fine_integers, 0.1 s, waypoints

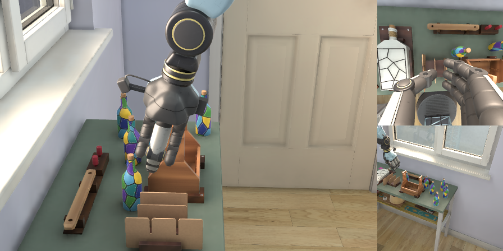R 716 21 184, 26 -8 -96, -5 -100 7, 12, tips 0 -19 176, 30 16 178, 0 16 178, -30 16 178. Base. Camera 605 906 670, 5 -90 -42, -100 -5 1
71619,2074,18446,30343,-616,3996,1211,0,-1900,17598,3034,1642,17785,0,1641,17785,-3034,1641,17785,0,0,0

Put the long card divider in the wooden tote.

71729,5947,14485,30551,108,2177,1237,0,-1921,17549,3034,1682,17799,0,1682,17799,-3034,1682,17799,45,0,0
